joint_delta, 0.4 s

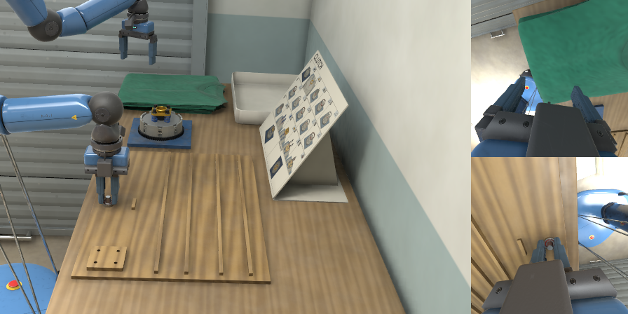R joints 23 -18 117 0 -99 88, 300 -311 31, 0 0 -100, -93 36 0, 20. L joints 16 24 86 0 -111 30, 553 352 137, 0 0 -100, 72 -70 0, 94. Torso joints 735. Base. Camera 43 -1519 777, 38 80 -46, 91 -40 7

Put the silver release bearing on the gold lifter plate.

R500499500500501500480 B500500500
